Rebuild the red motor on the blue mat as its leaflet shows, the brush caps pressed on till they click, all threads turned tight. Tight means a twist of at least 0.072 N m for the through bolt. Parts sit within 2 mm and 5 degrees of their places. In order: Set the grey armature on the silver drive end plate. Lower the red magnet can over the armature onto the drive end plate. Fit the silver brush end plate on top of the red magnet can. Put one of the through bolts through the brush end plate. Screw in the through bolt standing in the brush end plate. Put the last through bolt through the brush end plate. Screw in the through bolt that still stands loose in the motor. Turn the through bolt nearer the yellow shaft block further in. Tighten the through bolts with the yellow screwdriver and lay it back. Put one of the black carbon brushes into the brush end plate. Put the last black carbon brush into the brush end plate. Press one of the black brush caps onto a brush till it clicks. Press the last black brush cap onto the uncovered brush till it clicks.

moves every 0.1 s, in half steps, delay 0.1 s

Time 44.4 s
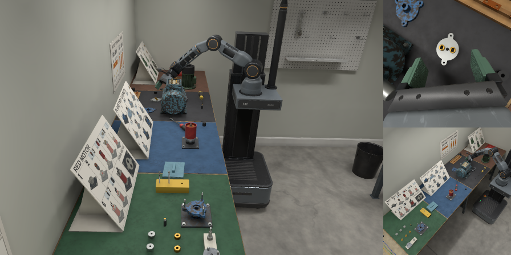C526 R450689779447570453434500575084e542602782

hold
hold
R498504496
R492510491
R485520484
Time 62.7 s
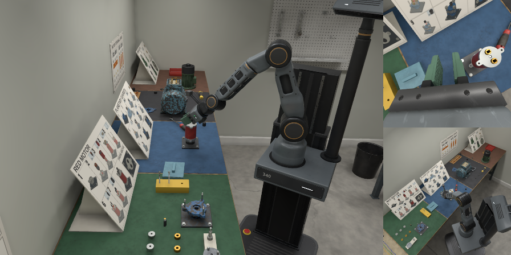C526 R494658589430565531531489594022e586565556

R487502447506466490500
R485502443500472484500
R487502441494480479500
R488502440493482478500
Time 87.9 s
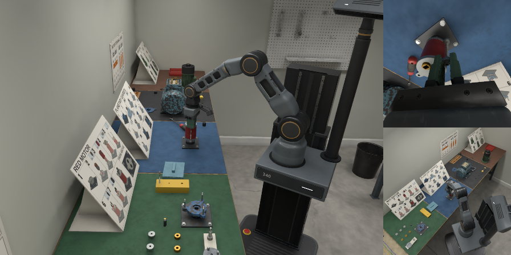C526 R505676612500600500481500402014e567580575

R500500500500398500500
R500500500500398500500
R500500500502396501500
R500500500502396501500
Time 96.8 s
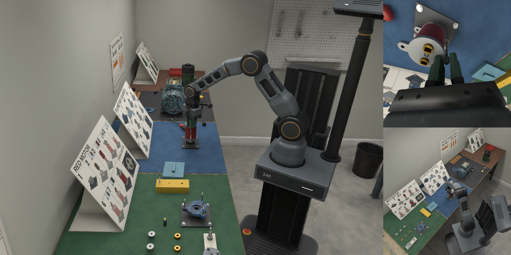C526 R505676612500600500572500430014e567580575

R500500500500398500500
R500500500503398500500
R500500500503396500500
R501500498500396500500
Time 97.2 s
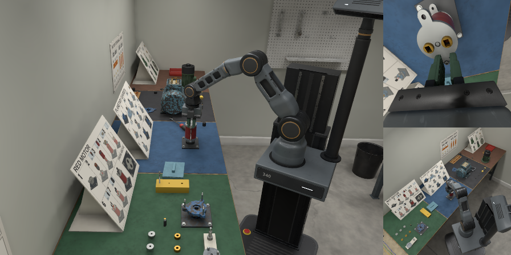C526 R505676612500600500600500502014e567580575

R500500500500414500500
R500498500500454500500
hold
R500500500
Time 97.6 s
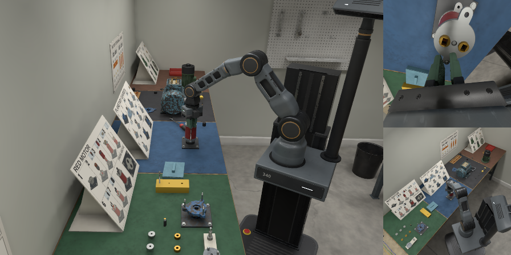C526 R505676612500600500587500550014e567580575

R500500500500500500486
hold
R500500500
hold
hold
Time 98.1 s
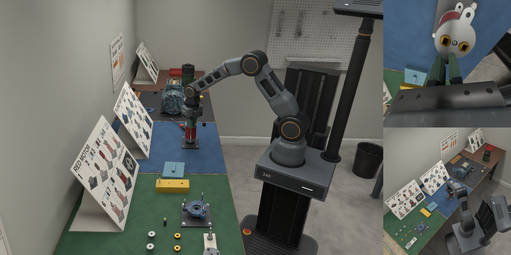C526 R505676612500600500587500550008e567580575

hold
R500500500500518500500
R500500500500558500500
R500500500500590500500
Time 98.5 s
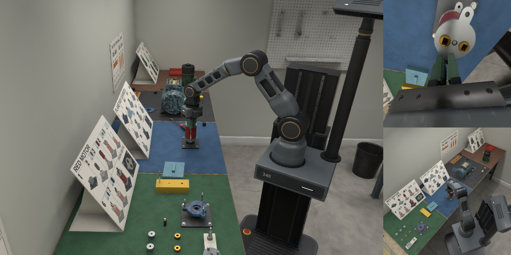C526 R505676612500600500592500539008e567580575

R502500501500600500500
R502500501500602500500
R502500501499604502500
R502500501499604502500
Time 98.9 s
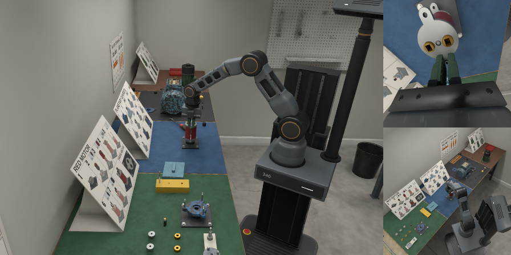C526 R504676612500600500593500465008e567580575

R503500500500602500500
R503500500498602499500
R503500500498602499500
R503500500500604500500
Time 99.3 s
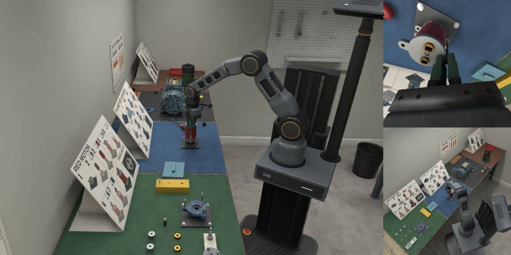C526 R504676612500600500531500405008e567580575

R503500500500604500500
R503500500497602500500
R504500498497602500500
R504500498498604499500
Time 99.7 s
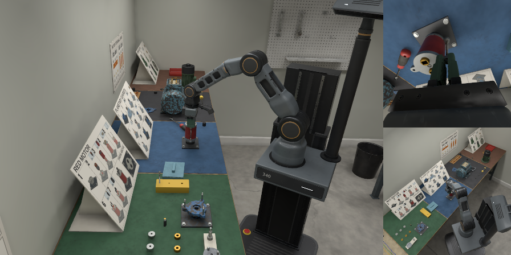C526 R504676612499600500463500407008e567580575

R504500498498602499500
R504500498498602499500
R503500497500602500500
R503500497500604500500
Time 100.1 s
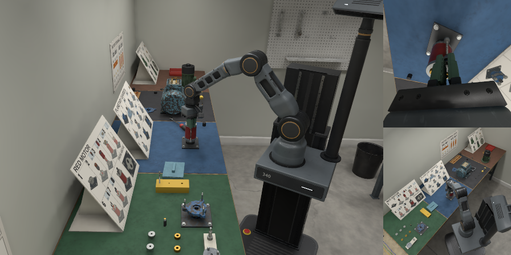C526 R504676612500600500408500460008e567580575

R503500497497604500500
R503500497497602500500
R501500498499602502500
R501500498500604500500
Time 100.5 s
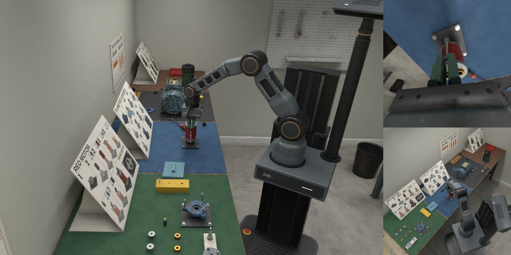C526 R505676612500600500407500537008e567580575

R501500498500604500500
R500500497499602502500
R500500497499602502500
R500500497499604502500
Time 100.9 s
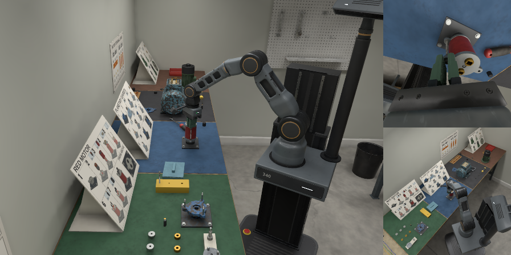C526 R505676612500600500462500592008e567580575

R498500499499602502500
R500498500497586500500
R500498500498546499500
R500498500500514500500
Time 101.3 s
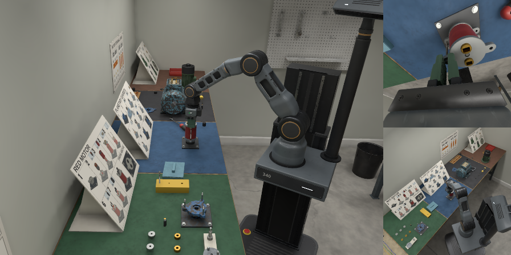C526 R505676612500600499528501596008e567580575

hold
hold
R500498500500500500510
R500498500500500500506
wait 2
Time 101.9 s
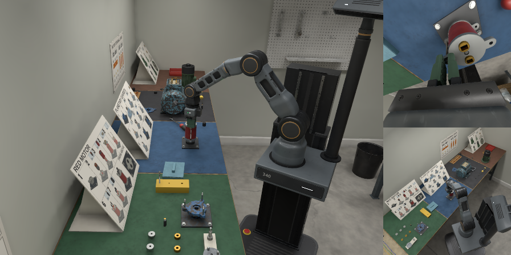C526 R505676612500600500531500595008e567580575

hold
hold
R500502500500482500500
R500502500500442500500
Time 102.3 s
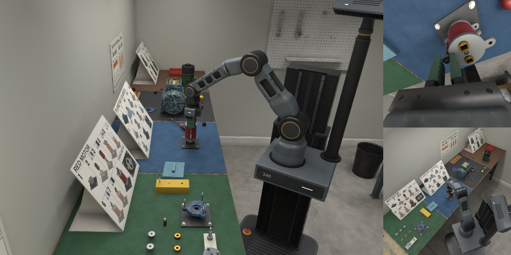C526 R505676612500600500525500597014e567580575

R500500500500410500500
R500500500501400498500
R501500498503398500500
R501500498500398500500
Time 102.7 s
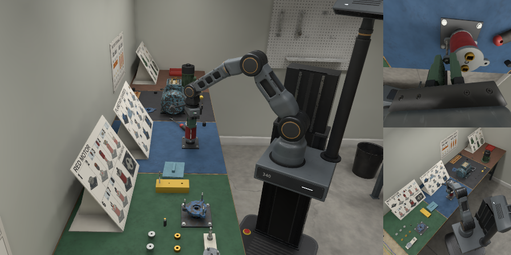C526 R505676612500600500454500589014e567580574

R500498500500396500500
R499500502500396500500
R500500500500398500500
R500500500501398498500
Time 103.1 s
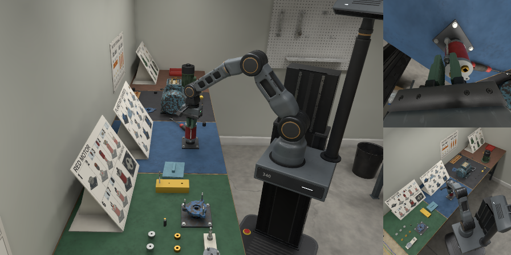C526 R505676612500600500402500520014e567580575

R500500500501398498500
R500500500500396500500
R500500500500396500500
R500500500500398500500
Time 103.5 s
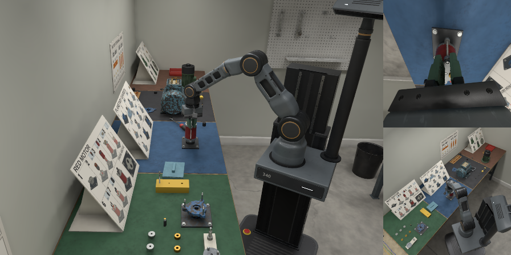C526 R505676612500600500412500453014e567580575

R498500499500398500500
R500500500501396498500
R500500500501398498500
R500500500500398500500
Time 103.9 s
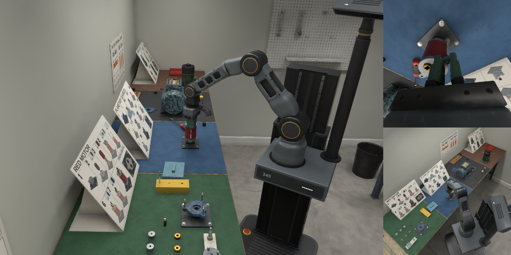C526 R505676612500600500481500402014e567580575

R500500500500398500500
R501500498500398500500
R501500498500396500500
R500498500502396501500
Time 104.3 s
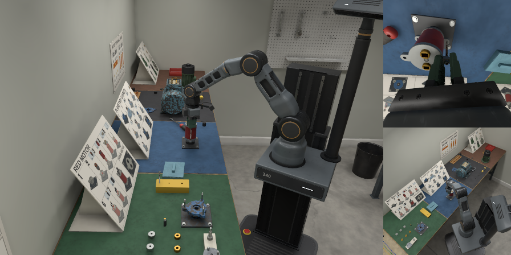C526 R505676612500600499548500412014e567580575

R500498500503396500500
R500500500501398498500
R500502500500398500500
R500500500500398500500
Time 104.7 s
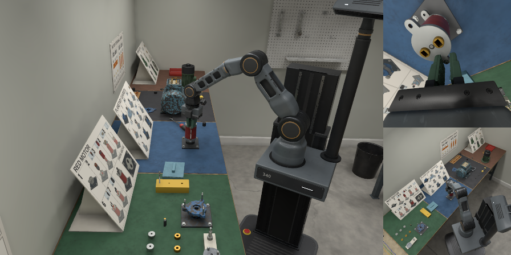C526 R505676612500600500596500472014e567580575

R500498500501398498500
R500500500501398498500
R500500500500412500500
R500500500500454500500
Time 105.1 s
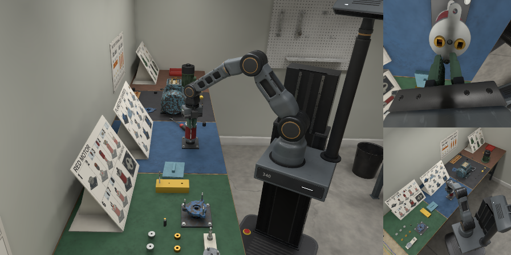C526 R505676612500600500588500548014e567580575

R500500500500488500500
hold
R500500500500500500486
hold
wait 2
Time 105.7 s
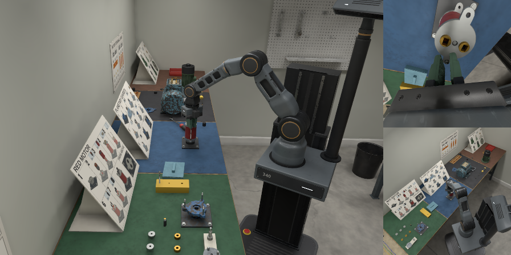C526 R505676612500600500587500550011e567580575

hold
hold
R500500500500518500500
R500500500500558500500
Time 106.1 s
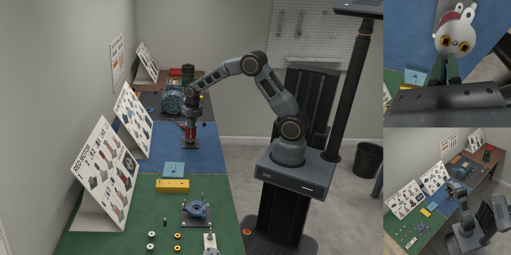C526 R505676612500600500589500545008e567580575

R500500500499590502500
R502500501499600502500
R502500501500602500500
R502500501500604500500
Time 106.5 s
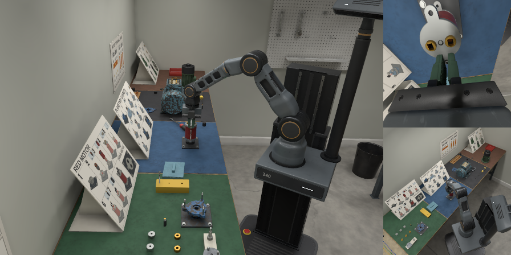C526 R505676612500600500597500474008e567580575

R503500500500604500500
R503500500500602500500
R503500500500602500500
R503500500500602500500
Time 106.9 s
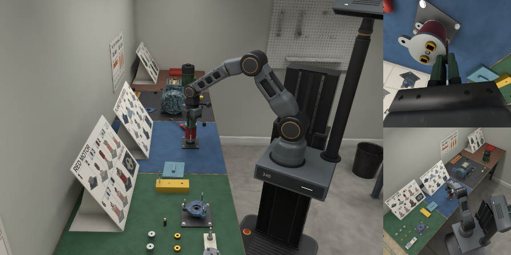C526 R504676612500600500549501413008e567580574

R503500500497604500500
R503500500497604500500
R503498500498602499500
R503498500500602500500
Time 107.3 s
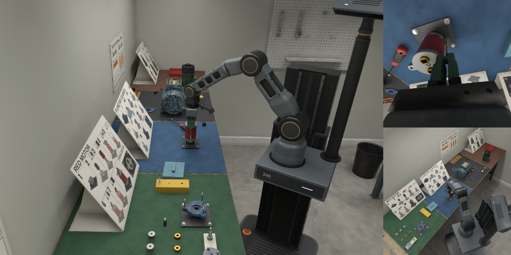C526 R504676612500600500464500407008e567580575

R503498500500604500500
R504498498500604500500
R504498498497602500500
R503498497497602500500
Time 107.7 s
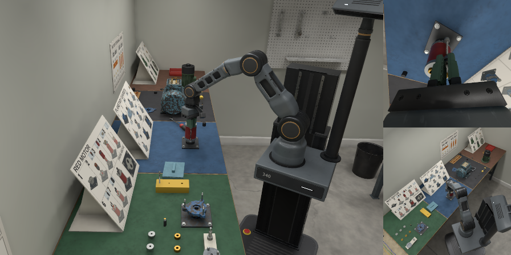C526 R504676612499600500412499452008e567580575

R503498497498602499500
R501498498500602500500
R501498498500604500500
R501498498499604502500
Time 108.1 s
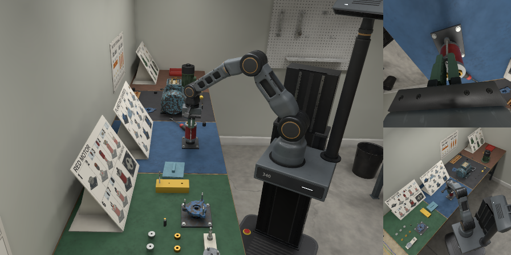C526 R505676612500600500407500538008e567580575

R501498498499602502500
R501498498499602502500
R501498498500602500500
R501498498500604500500
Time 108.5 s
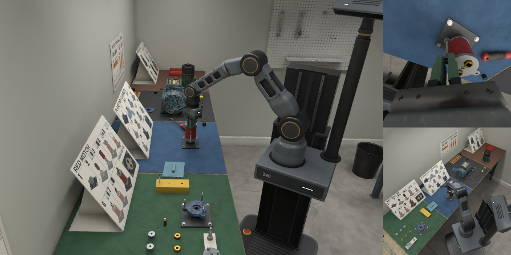C526 R505676612500600500453500588008e567580575

R501498498499604502500
R501498498499602502500
R500498500498586499500
R500498500498546499500
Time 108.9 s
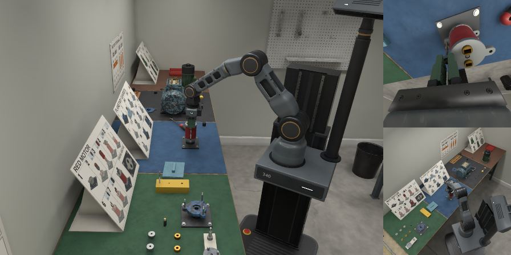C526 R505676612500600500528500596008e567580575

hold
hold
R500498500500500500510
R500498500500500500506
hold
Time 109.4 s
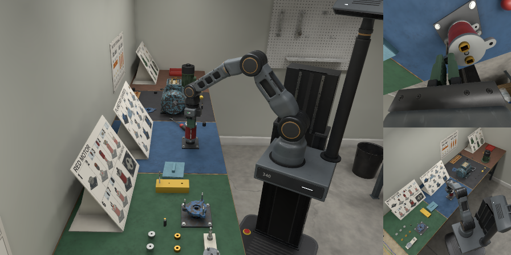C526 R505676612500600500530500595012e567580575

hold
R501500498500498500500
R501500498500466500500
R500500500500424500500
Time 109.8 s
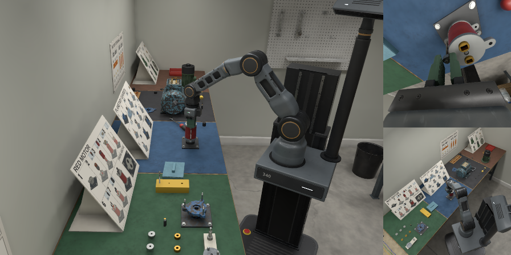C526 R505676612500600500526500597014e567580575

R500500500500402500500
R500500500500396500500
R500500500502396501500
R500500500502398501500
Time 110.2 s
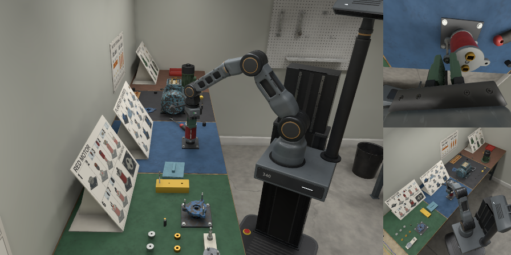C526 R505676612500600500445500584014e567580575

R500500500501398498500
R500500500501398498500
R500500500500398500500
R500500500500398500500
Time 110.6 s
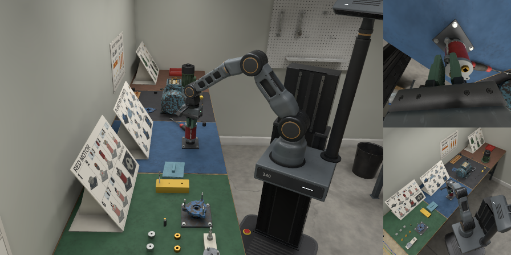C526 R505676612500600500404500530014e567580575

R500500500501398498500
R500500500501398498500
R500500500500396500500
R500500500500398500500
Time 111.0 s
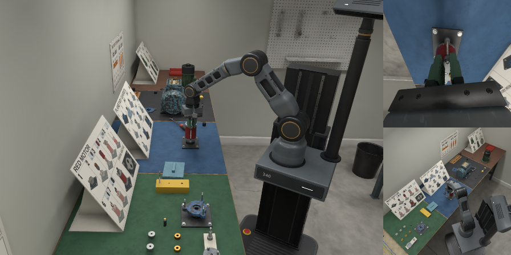C526 R505676612499600500417500445014e567580575

R500500500501398498500
R500500500501398498500
R500500500500398500500
R500500500500398500500
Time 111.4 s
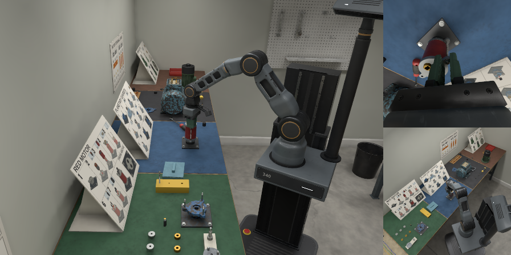C526 R505676612500600500471500404014e567580575

R500500500501396498500
R500500500501396498500
R500500500500398500500
R500498500500398500500
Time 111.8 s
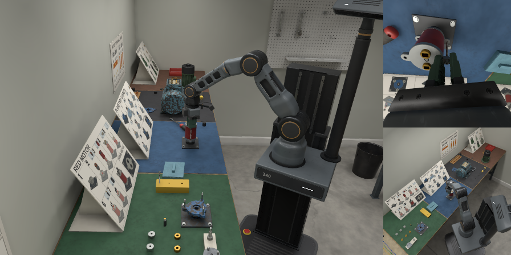C526 R505676612500600500548500412014e567580575

R500498500500398500500
R500500500500398500500
R500500500501398498500
R500500500503396500500
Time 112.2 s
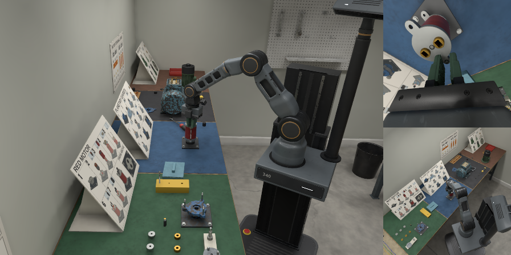C526 R505676612500600500596500472014e567580575

R501500498500396500500
R500500500500400500500
R500500500500434500500
R500500500500474500500
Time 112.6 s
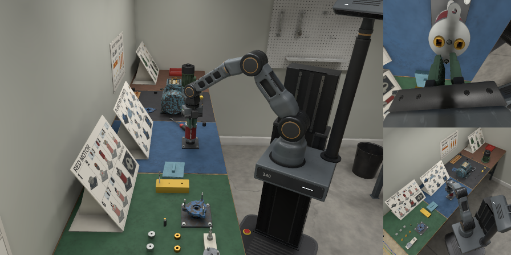C526 R505676612500600500588500548014e567580575

hold
R500500500500502500486
hold
R500500500500500500500
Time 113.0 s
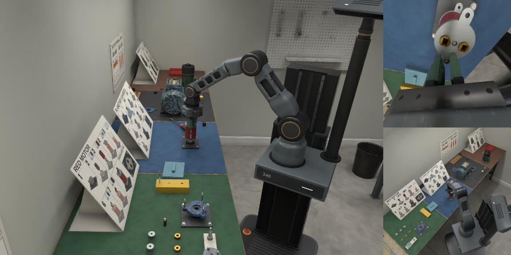C526 R505676612500600500587500549012e567580575

hold
R500500500500504500500
R500500500500536500500
R500500500500576500500
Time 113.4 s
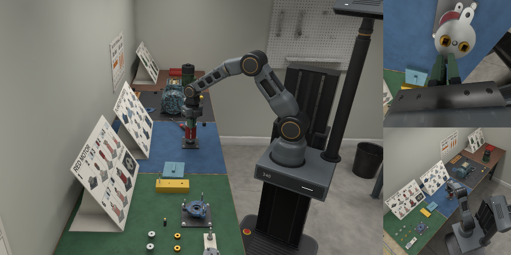C526 R505676612500600500592500539008e567580575

R500500500500598500500
R500500500500602500500
R502500501499602502500
R502500501499604502500
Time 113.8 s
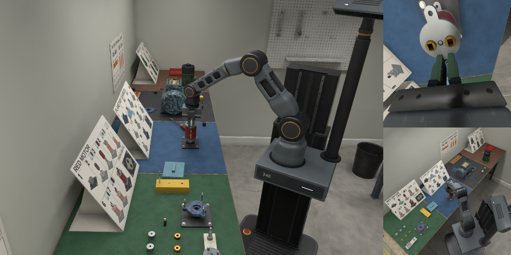C526 R505676612500600500596500473008e567580575

R503500500500602500500
R503500500500602500500
R503500500500604500500
R503500500498604499500
